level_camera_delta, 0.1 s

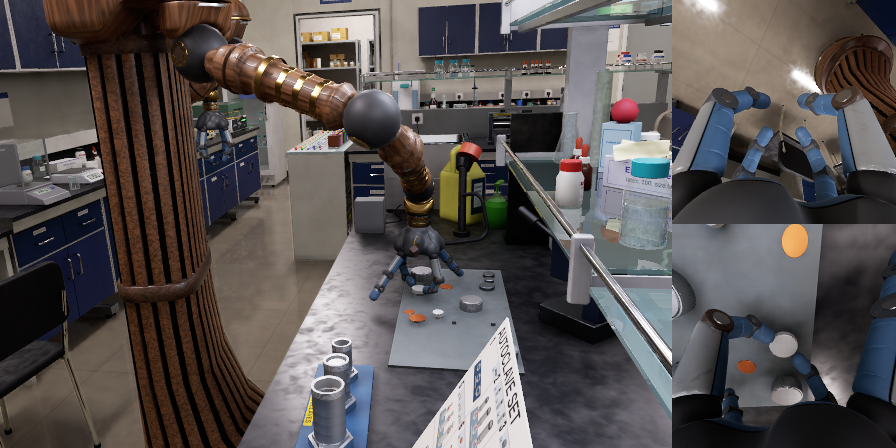R 197 587 1386, 0 100 0, -51 0 86, 40, tips 0 -30 163, 146 0 158, 0 30 163, -143 0 160. L -482 323 2151, 0 100 0, 92 0 -38, 60, tips 0 40 179, 39 0 178, 0 -39 178, -39 0 178. Base. Camera 606, -1 27 96, 100 4 0

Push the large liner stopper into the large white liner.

R500500500500500500491t500506500i499500500m500495500r497500497 L500500500500500500499t500500500i500500500m500500500r500500500 B500500500
